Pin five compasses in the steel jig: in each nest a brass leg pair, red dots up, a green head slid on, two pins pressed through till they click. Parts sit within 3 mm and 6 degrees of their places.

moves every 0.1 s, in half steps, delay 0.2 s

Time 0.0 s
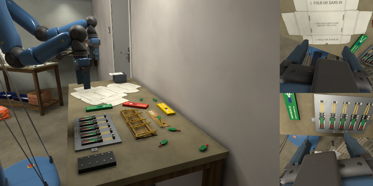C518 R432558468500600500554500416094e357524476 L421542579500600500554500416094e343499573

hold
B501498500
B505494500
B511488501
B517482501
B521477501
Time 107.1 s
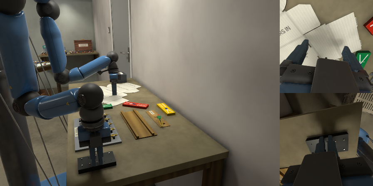C518 R462600384500600500405500468011e393560420 L455595556500600500512500401094e384559530

hold
hold
R499500501500500500489
hold
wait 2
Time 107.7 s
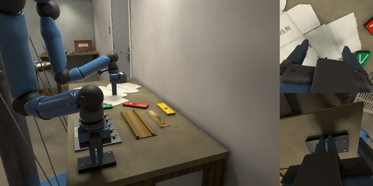C518 R462601384500600500405500468011e393560420 L455595556500600500512500401094e384559530

hold
hold
hold
hold
R500488500
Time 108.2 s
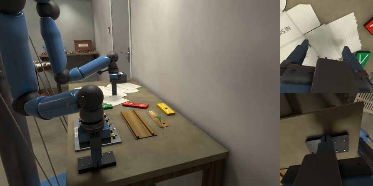C518 R462601384500600500405500468003e393560420 L455595556500600500512500401094e384559530

R500478503
R497476514
R490476528
R483482546
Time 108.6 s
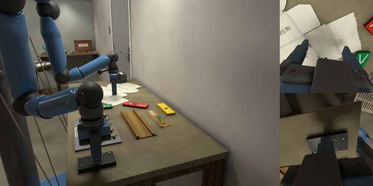C518 R462597386500600500405500468003e393560420 L455595556500600500512500401094e384559530

R478490561
R476494574
R471496584
R470500588
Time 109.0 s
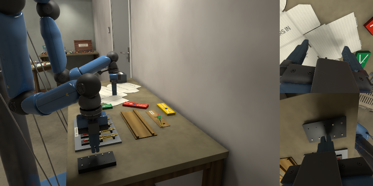C518 R458595396500600500405500468003e388560423 L455595556500600500512500401094e384559530

R471500587
R471500587
R471502587
R476502574
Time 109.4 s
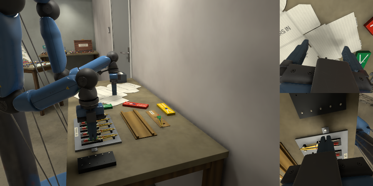C518 R451594418500600499405500468003e374558422 L455595556500600500512500401094e384559530

R481504559
R487506542
R490508528
R494504514
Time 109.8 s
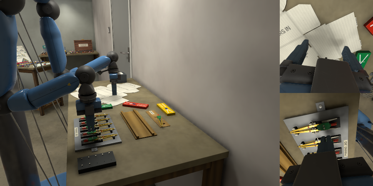C518 R446595431500600500405500468003e370557417 L455595556500600500512500401094e384559530

hold
R500500500
hold
hold
hold
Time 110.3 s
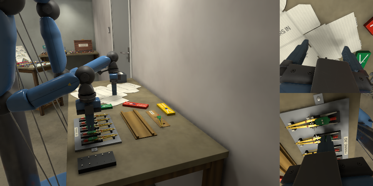C518 R446596433500600500405500468003e370557416 L455595556500600500512500401094e384559530

R500502500499500501500
R500506500
R500510500499500501500
R500510500
R500506500
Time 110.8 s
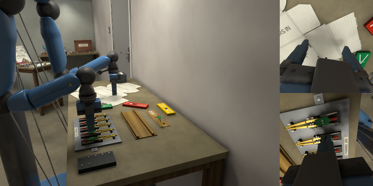C518 R446597433499600499405499468003e370557416 L455595556500600500512500401094e384559530

hold
hold
R500506500
R500512500
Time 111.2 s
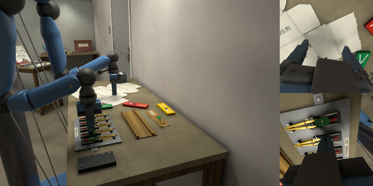C518 R446598433499600499405499468003e370557416 L455595556500600500512500401094e384559530

R500514500
R500514500
hold
hold
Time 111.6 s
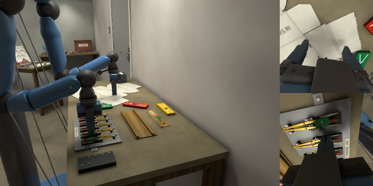C518 R446599433499600499405499468003e370557416 L455595556500600500512500401094e384559530

R500504500
R500500500501500501510
R500498500500500500508
hold
hold
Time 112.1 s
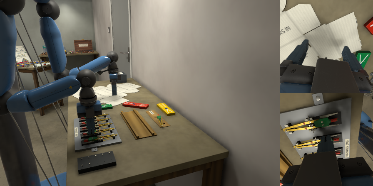C518 R446599433499600500405499468003e370557416 L455595556500600500512500401094e383560530

hold
hold
hold
hold
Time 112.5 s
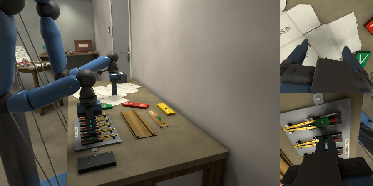C518 R446599433499600499405499468011e370557416 L455595556500600500513500401094e384560530

R502488485
R506476468
R510476452
R514484438
R519494423
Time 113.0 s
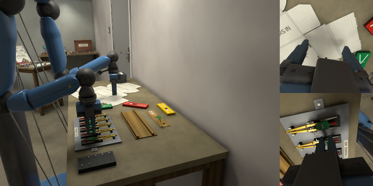C518 R447596429499600500405499468011e371557419 L455595556500600500512500401094e384559530

R519498412
R519498409
R519498409
R519500409
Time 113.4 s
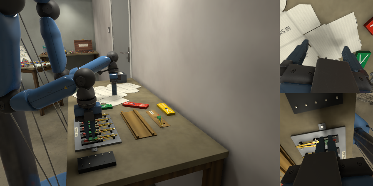C518 R450594411499600500405499468011e376558424 L455595556500600500512500401094e383559530

R521502410499500499500
R519506423
R514512438
R510518455
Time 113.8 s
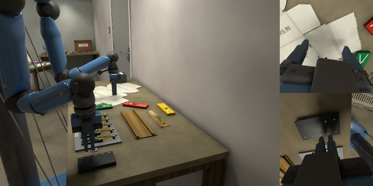C518 R454594393500600500405500468011e385559424 L455595556500600500513500401094e383559530

R507520472
R503512486
hold
hold
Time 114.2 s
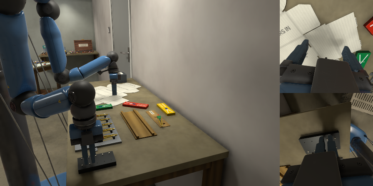C518 R457598383500600500405500468011e390560422 L455595556500600500512500401094e384559530

hold
hold
R500506500
R500512500
R499510501
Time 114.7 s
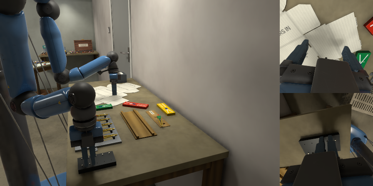C518 R457599382500600500405500468011e390560422 L455595556500600500512500401094e384559530

R500506500
hold
R500500500
R500500500501500499489
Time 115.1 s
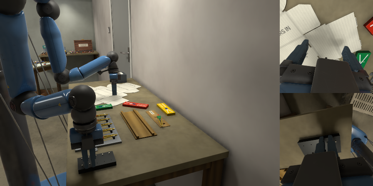C518 R457601382500600500405500468011e390560422 L455595556500600500512500401094e384559530

hold
hold
hold
hold
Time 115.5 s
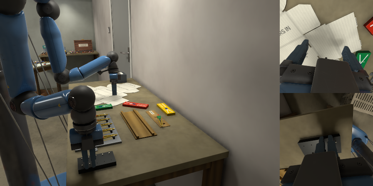C518 R457601382500600500405500468011e390560422 L455595556500600500512500401094e384559530

hold
hold
hold
R499488501
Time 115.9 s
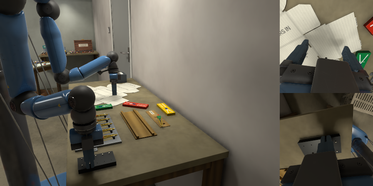C518 R457601382500600500405500468003e390560422 L455595556500600500512500401094e384559530

R497478503
R497476514
R495478530
R491482546
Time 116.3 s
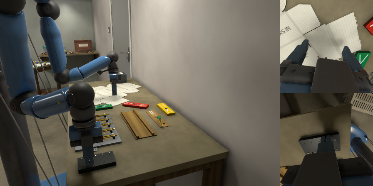C518 R456598383500600500405501468003e390560422 L455595556500600500512500401094e384559530

R488488560
R484494574
R482498584
R481500588
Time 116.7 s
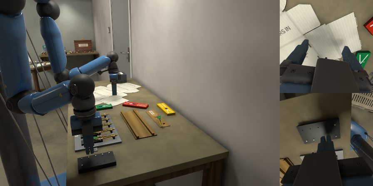C518 R454594397500600500405500468003e382559425 L455595556500600500513500401094e384559530

R481500588
R481500588
R482500584
R486502573
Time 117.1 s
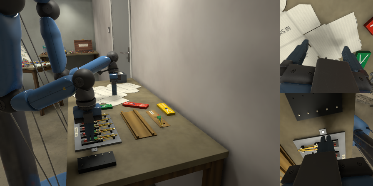C518 R449594417500600499405500468003e372558422 L455595556500600500512500401094e384559530

R488504560
R491506544
R495506527
R498504513
